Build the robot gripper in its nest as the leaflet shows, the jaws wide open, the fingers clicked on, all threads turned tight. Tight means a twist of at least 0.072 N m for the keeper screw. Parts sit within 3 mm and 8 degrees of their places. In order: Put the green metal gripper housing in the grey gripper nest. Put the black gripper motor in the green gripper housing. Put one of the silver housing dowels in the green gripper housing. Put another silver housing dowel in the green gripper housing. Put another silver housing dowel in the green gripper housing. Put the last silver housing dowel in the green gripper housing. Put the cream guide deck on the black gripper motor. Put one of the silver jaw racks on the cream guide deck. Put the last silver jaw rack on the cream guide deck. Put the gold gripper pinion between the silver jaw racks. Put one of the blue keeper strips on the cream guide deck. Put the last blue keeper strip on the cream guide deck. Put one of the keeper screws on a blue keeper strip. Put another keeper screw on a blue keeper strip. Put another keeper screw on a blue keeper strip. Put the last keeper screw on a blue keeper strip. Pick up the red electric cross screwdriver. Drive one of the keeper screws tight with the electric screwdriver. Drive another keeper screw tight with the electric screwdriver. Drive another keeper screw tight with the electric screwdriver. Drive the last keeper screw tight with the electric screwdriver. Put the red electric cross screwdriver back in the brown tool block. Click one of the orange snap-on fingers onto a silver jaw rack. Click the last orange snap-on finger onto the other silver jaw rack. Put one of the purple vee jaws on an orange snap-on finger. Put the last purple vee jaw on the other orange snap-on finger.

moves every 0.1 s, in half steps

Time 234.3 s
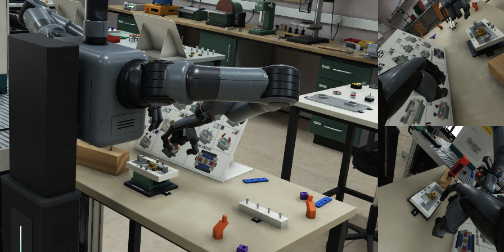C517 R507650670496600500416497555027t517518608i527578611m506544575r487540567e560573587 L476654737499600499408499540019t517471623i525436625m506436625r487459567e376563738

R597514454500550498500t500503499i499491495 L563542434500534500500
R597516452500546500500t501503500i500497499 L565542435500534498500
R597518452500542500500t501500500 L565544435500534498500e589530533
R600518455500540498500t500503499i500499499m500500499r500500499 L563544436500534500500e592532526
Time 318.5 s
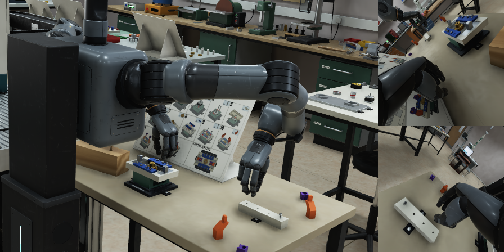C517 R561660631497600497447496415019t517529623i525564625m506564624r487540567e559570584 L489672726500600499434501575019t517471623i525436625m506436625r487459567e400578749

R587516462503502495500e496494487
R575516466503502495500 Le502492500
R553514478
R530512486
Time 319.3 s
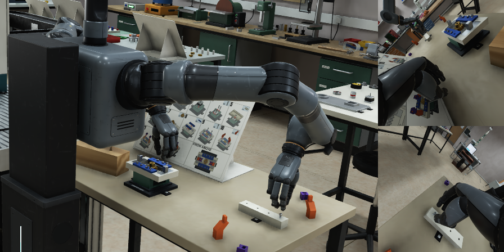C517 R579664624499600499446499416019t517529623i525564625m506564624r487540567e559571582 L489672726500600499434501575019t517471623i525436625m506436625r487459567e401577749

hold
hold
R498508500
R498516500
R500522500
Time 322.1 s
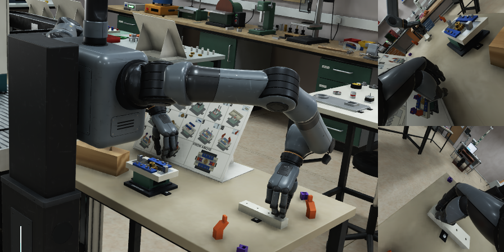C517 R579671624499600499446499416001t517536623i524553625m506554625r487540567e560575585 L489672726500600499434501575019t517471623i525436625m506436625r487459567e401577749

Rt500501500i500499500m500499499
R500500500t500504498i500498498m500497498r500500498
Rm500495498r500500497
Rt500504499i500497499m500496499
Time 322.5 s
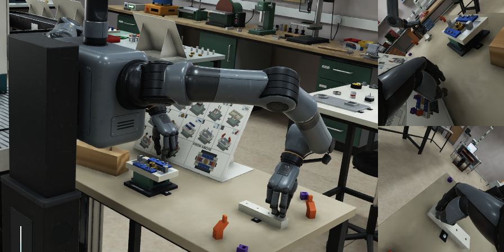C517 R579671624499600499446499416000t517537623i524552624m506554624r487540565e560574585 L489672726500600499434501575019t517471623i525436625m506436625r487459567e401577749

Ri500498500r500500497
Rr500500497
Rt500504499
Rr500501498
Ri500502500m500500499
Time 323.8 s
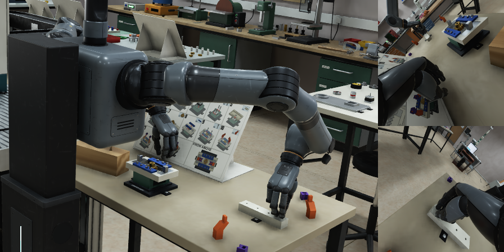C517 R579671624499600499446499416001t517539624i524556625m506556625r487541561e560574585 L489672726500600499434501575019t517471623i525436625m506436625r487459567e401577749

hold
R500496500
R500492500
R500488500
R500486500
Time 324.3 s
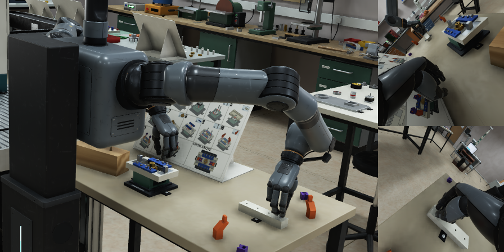C517 R579670624499600499446499416001t517539624i524556625m506556625r487541561e560574584 L489672726500600499434501575019t517471623i525436625m506436625r487459567e401577749

R500484500
R500482500
R500482500
R500484500
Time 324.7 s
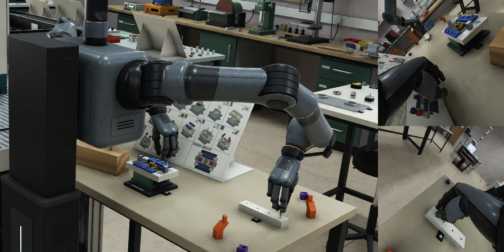C517 R579666624499600499446499416001t517539624i524556625m506556625r487541561e559572583 L489672726500600499434501575019t517471623i525436625m506436625r487459567e401577749

R498490500
hold
hold
hold
R493494505500502500500
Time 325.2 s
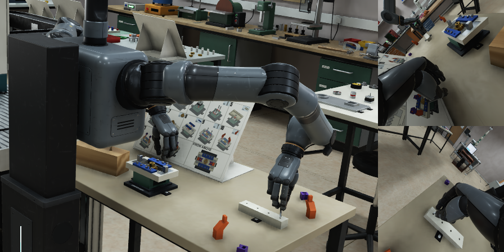C517 R579665624499600499446499416001t517539624i524556625m506556625r487541561e559572582 L489672726500600499434501575019t517471623i525436625m506436625r487459567e401577749

R480488514
R458484528500504500500
R438482542500504500500
R424480552500506500500
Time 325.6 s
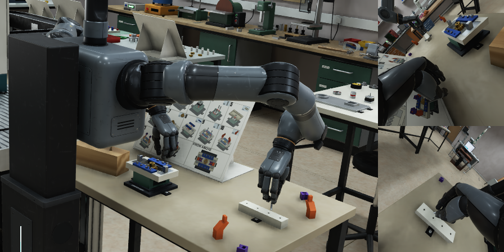C517 R571662629499600499443499418001t517539624i524556625m506556625r487541561e559571583 L489672726500600499434500575019t517471623i525436625m506436625r487459567e401577749

R415480558498506500500e505494530
R413482559498508502500e507494537
R413484559500508502500e507498537
R411484559500508502500e507506539
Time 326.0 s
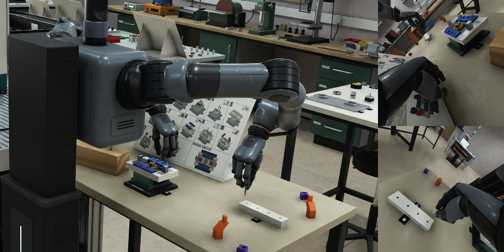C517 R552658642499600499439498421001t517539624i524556625m506556625r487541561e560570590 L489672726500600499434501575019t517471623i525436625m506436625r487459567e401577749

R411484559500508502500
R413484559500506502500
R413484559500506502500
R411486561498508502500
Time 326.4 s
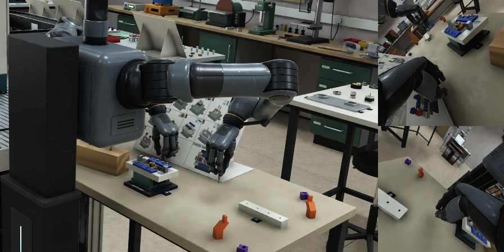C517 R536655653499600498436498423001t517539624i524556625m506556625r487541561e562572601 L489672726500600499434500575019t517471623i525436625m506436625r487459567e401577749

R411486561500508502500
R411484559500506502500e493506570
R411484559500506502500
R411486561500508500500
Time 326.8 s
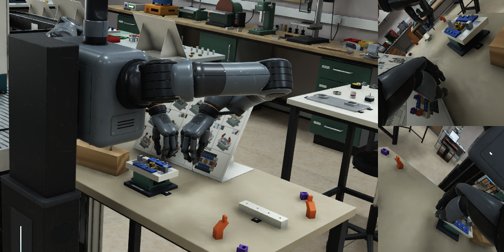C517 R514651667498600497432496427001t517539624i524556625m506556625r487541561e560574616 L489672726500600499434500575019t517471623i525436625m506436625r487459567e401577749

R413486561500508500500
R413488559500508502500
R415488558500508502500
R424492550502506502500
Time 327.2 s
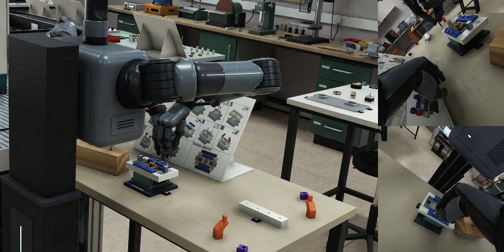C517 R495649680498600496427496431001t517539624i524556625m506556625r487541561e555577632 L489672726500600499434500575019t517471623i525436625m506436625r487459567e401577749

R437496542502504502500
R458508528
R479518516500502502500
R493522505
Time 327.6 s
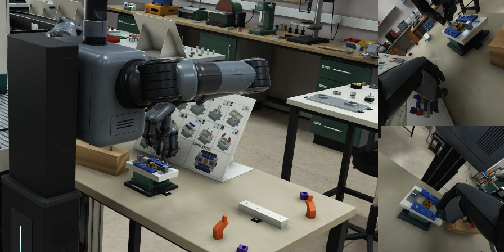C517 R485650687497600496426495433001t517539624i524556625m506556625r487541561e550580641 L489672726500600499434501575019t517471623i525436625m506436625r487459567e401577749

R498518500
R500512500502500500500
hold
hold
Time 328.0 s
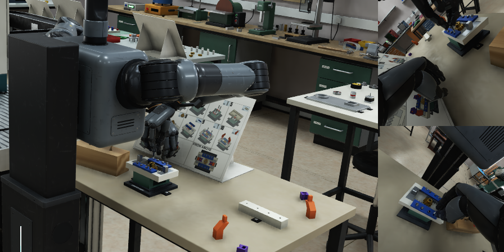C517 R485653687497600497426496433001t517539624i524556625m506556625r487541561e550581641 L489672726500600499434501575019t517471623i525436625m506436625r487459567e401577749

hold
R502498500504500497500
R500500500505500495500
hold
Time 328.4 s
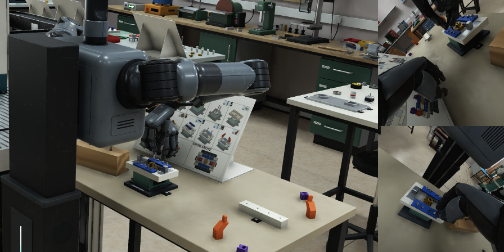C517 R485653687499600499426499433001t517539624i524556625m506556625r487541561e550580641 L489672726500600499434501575019t517471623i525436625m506436625r487459567e401577749

R498502500
hold
hold
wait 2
R500500500500500498500
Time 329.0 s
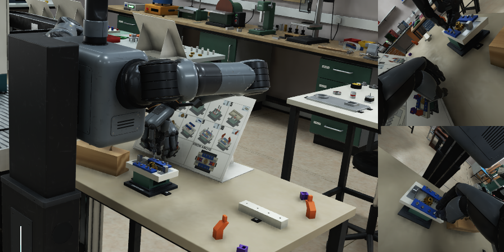C517 R485653687499600499426499433001t517539624i524556625m506556625r487541561e550580641 L489672726500600499434501575019t517471623i525436625m506436625r487459567e401577749

R500502500
R500504500
R500504500
R500504500
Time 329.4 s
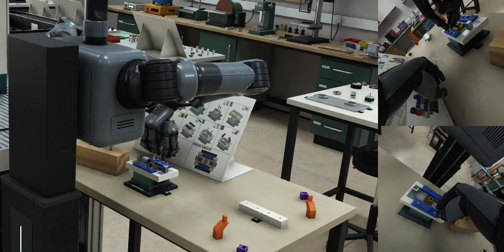C517 R485654687500600499426499433001t517539624i524556625m506556625r487541561e550580642 L489672726500600499434501575019t517471623i525436625m506436625r487459567e401577749

R500506500
R500506498
hold
hold
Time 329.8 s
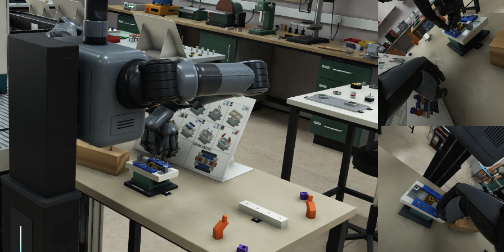C517 R485655687500600499426499433001t517539624i524556625m506556625r487541561e550581642 L489672726500600499434501575019t517471623i525436625m506436625r487459567e401577749

R500500500
hold
hold
R500504500
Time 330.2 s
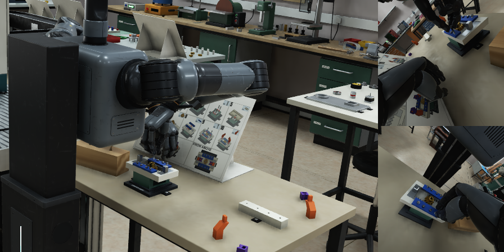C517 R485655687500600499426499433001t517539624i524556625m506556625r487541561e550581642 L489672726500600499434501575019t517471623i525436625m506436625r487459567e401577749

R500508500
R500510500
R500512500
R500514498
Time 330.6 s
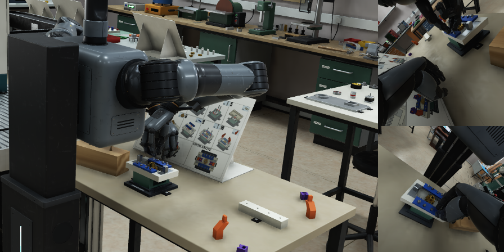C517 R485657687500600499426499433001t517539624i524556625m506556625r487541561e549582642 L489672726500600499434501575019t517471623i525436625m506436625r487459567e401577749

R502514498
R502510500
R500506500
hold
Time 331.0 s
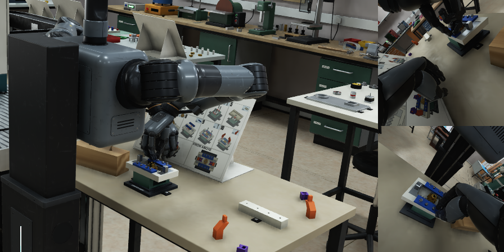C517 R485659687500600499426499433001t517539624i524556625m506556625r487541561e549583642 L489672726500600499434501575019t517471623i525436625m506436625r487459567e401577749

hold
hold
Ri500498500m500499500
Rt500501500i500500501m500499500
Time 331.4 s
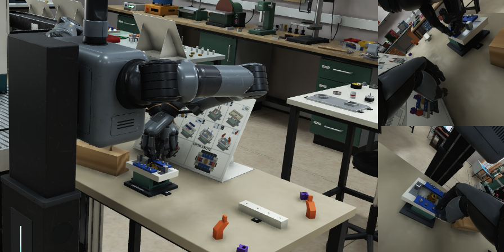C517 R485659687500600499426499433001t517539624i524556625m506556625r487541561e549583642 L489672726500600499434501575019t517471623i525436625m506436625r487459567e401577749

Rt500499500i500501500m500501500
Rt500498500i500503500m500502500
Rt500497500i500504500m500503500
Rt500497500i500504500m500504500
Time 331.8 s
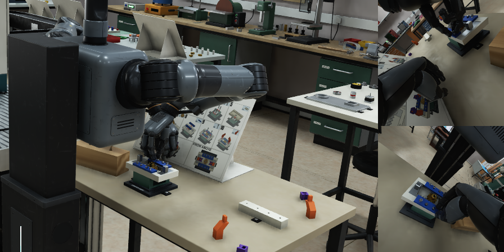C517 R485659687500600499426499433005t517537624i524558625m506558625r487541561e549583642 L489672726500600499434501575019t517471623i525436625m506436625r487459567e401577749

Rt500493500i501508500m500508500r500500502
Ri501508499m500506499r500499504
Ri500505500r500499505
Ri500501500
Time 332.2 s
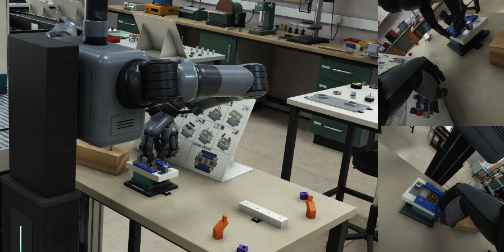C517 R485659687500600499426499433019t517531624i525566625m506565624r487540565e549583642 L489672726500600499434501575019t517471623i525436625m506436625r487459567e401577749

Ri500498500r500500502
Rm500499500r500500501
R500496500r500500501
R500488500
R500476500e500480502
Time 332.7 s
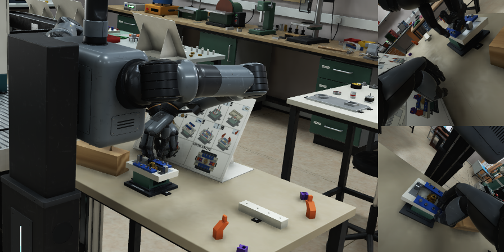C517 R485659687500600499426499433018t517530624i525564625m506564624r487540566e549583642 L489672726500600499434501575019t517471623i525436625m506436625r487459567e401577749

R500464500
R500466500
hold
hold
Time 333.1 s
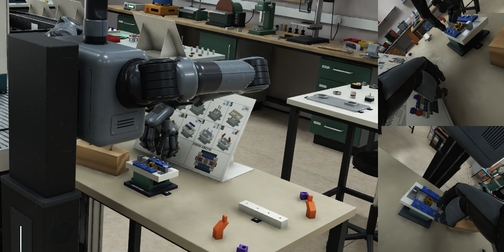C517 R485652687500600499426500433017t517530624i525564625m506564624r487540567e550579641 L489672726500600499434501575019t517471623i525436625m506436625r487459567e401577749

hold
R498490498t500494500i500505500m500506500 L504490499
R493478495500504500500t500488500i501511500m500511500 L512476500500502500500
R479462487500512500500t500484500i501516500m500516500 L530456499500506500500
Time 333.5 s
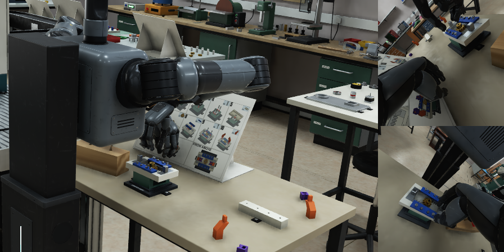C517 R485650687500600499425499434027t517525624i525568625m506569624r487540567e550578641 L490670726500600499434501575019t517471623i525436625m506436625r487459567e401576749

R464448480500522500500t500482500i502518500m500517500 L546442498500510500500
R447440477500534500500i501512500 L562430497500512500500
R435438475500542500500m500507500 L568426496500512502500
R430440482500548502500 L573422497500514500500
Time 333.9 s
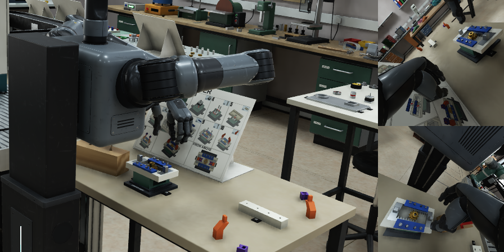C517 R474638682501600499412500453060t517508624i527585625m506585624r487540567e552571637 L503656726500600499440500580019t517471623i525436625m506436625r487459567e410574749

R431442490500552502500 L573422497500514500500e562482495
R436444504500554502500 L573424497500514500500
R440448517500554502500 L575426497500514500500
R447450530500552502500 L568434496500512500500
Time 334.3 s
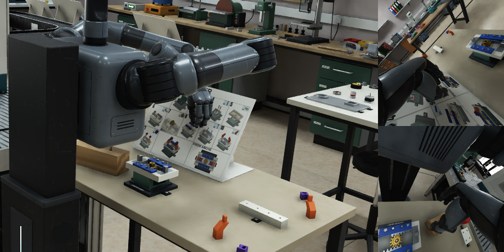C517 R460626682500600499400500491062t517507624i527586625m506586624r487540567e551562636 L519639725500600499449501586019t517471623i525436625m506436625r487459567e424571747

R451454543500552502500 L560446497500510500500
R458458559500554502500 L544464498500508500500
R466464567500552502500 L526482499500506500500
R472478570500546502500 L512492500
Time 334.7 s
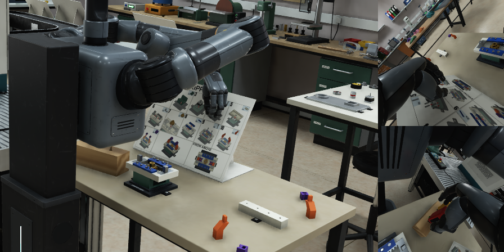C517 R451617694500600498404500529062t517507624i527586625m506586624r487540567e544550640 L529631725499600499455501589019t517471623i525436625m506436625r487459567e435571745

R480494569500538502500 L504498499
R488510547500524500500
R496516523502512500500
R501514508
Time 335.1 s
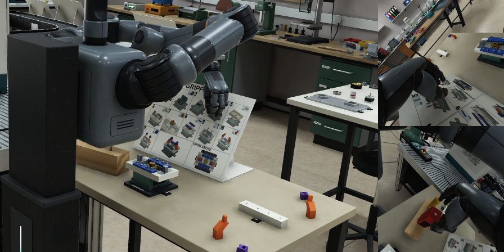C517 R448618704499600498412500547062t517507624i527586625m506586624r487540567e538545644 L529631725500600499455501590019t517471623i525436625m506436625r487459567e435571744

hold
hold
hold
hold
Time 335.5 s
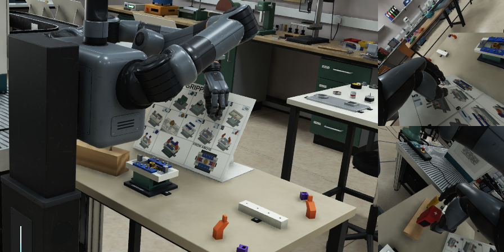C517 R448619704499600498412500548062t517507624i527586625m506586624r487540567e538545644 L529631725500600499455501589019t517471623i525436625m506436625r487459567e435571744

hold
R500514500
R498532500
R498542500
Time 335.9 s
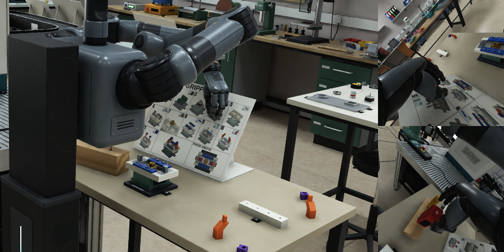C517 R448621704499600499412500548062t517507624i527586625m506586624r487540567e537546645 L529631725500600499455501589019t517471623i525436625m506436625r487459567e435571744

R498546500
R500548500
R500546500
R500534498
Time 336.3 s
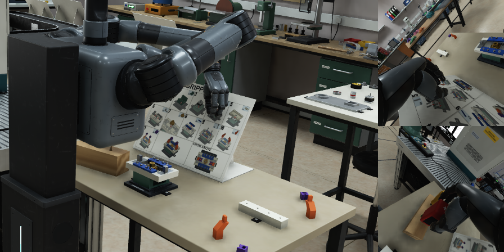C517 R448632704499600498412500547062t517507624i527586625m506586624r487540567e537550649 L529631725500600499455501589019t517471623i525436625m506436625r487459567e435571744

R500520498
R500510500
R500506500
hold
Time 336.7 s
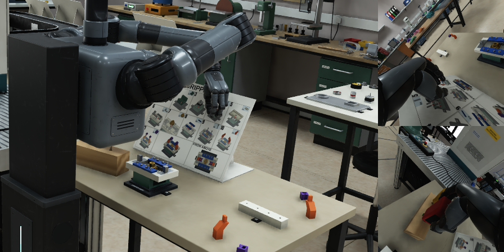C517 R448635704499600499412500548062t517507624i527586625m506586624r487540567e537552650 L529631725500600499455501589019t517471623i525436625m506436625r487459567e435571744

hold
hold
Rt500505500i500495500m500495500
hold
Ri500495500m500495500
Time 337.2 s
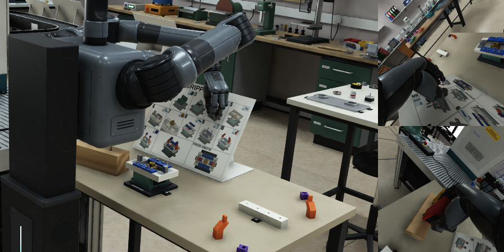C517 R448635704499600499412500548054t517511624i527581625m506582624r487540567e537552650 L529631725500600499455501589019t517471623i525436625m506436625r487459567e435571744

Rt500504500i500495500m500495500
Rt500504500i500495500m500495500
Ri500495500m500495500
Rt500504500i500495500m500495500
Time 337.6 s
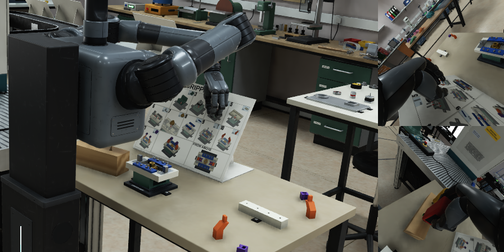C517 R448635704499600499412500548045t517515624i526576625m506576624r487540567e537552650 L529631725500600499455501589019t517471623i525436625m506436625r487459567e435571744

Rt500504500i500495500m500495500
Rt500504500i500495500m500495500
Rt500504500i500501500m500495500
Rt500508499i500497499m500497499
Rt501524495i499489498m500491497r500500498
Rt503537487i498481495m500484493r500500497
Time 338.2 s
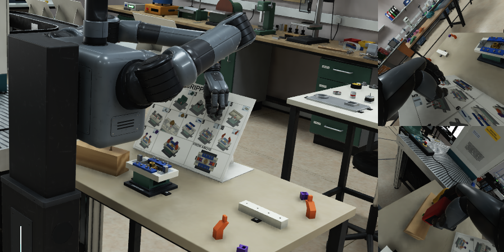C517 R448635704499600499412500547038t517519624i526573624m506572625r487540566e537552650 L529631725500600499455501589019t517471623i525436625m506436625r487459567e435571744

Rt504540485i498480494m500481492
R500496500t505541485i498478494m500479492r500500497
R500492500t505540485r500500497
R500482500
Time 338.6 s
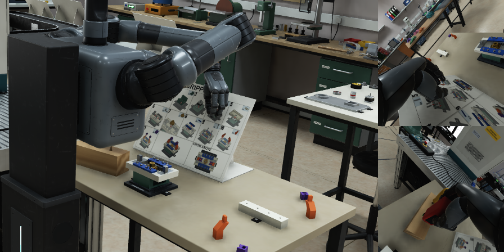C517 R448635704499600498412500547036t516520624i526572625m506572624r487540562e537552649 L529631725500600499455501589019t517471623i525436625m506436625r487459567e435571744

R500470500r500500497
R500460500
R500456498
R500456500r500501498
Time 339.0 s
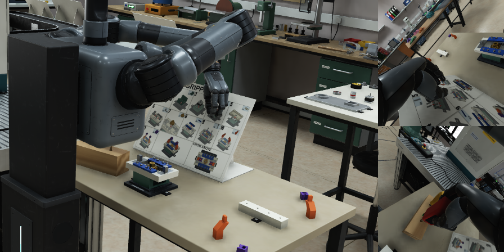C517 R448628704499600499412500548036t516520624i526572625m506572624r487540560e537548647 L529631725500600499455501589019t517471623i525436625m506436625r487459567e435571744

R500458500
R500458500
R500460500r500501498
R498468500
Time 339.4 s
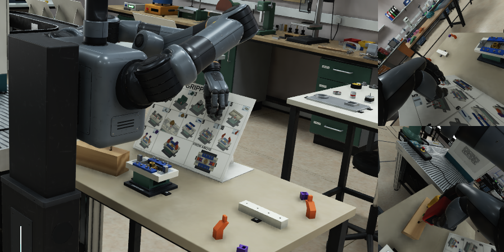C517 R448620704499600499412500548036t516520624i526572625m506572624r487541558e537545644 L529631725500600499455501589019t517471623i525436625m506436625r487459567e435571744

R500482500
hold
hold
hold
R505492495
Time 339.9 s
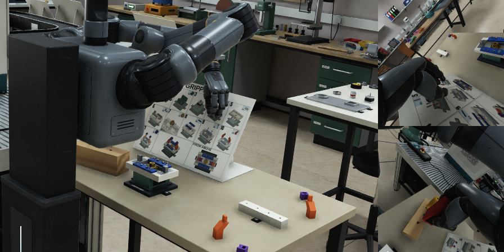C517 R448617704499600499412500548036t516520624i526572625m506572624r487542556e537544644 L529631725500600499455501589019t517471623i525436625m506436625r487459567e435571744

R517486491500498500500
R537480481500494500500
R558480471500492500500
R577480464498490500500
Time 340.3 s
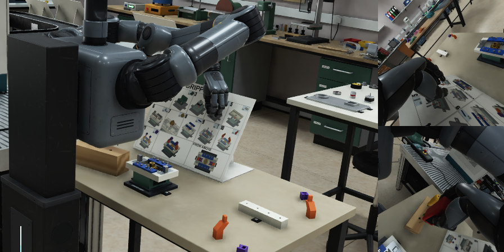C517 R455614701499600499410500544036t516520624i526572625m506572624r487542556e543546637 L529631725500600499455501589019t517471623i525436625m506436625r487459567e435571744

R586482458498488498500
R589484455500486498500
R588486458498486500500
R578490461498488500500
